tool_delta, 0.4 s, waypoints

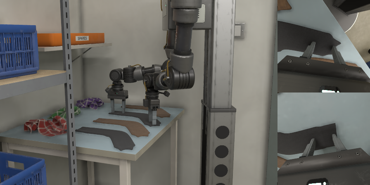R -123 439 1812, 0 100 0, -93 0 38, 56. L 64 438 1585, 0 100 0, 22 0 -97, 56. Base. Camera 1236, 0 18 98, 100 1 0

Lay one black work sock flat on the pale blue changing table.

R500500504500500500500 L500500504500500500500 B500500500
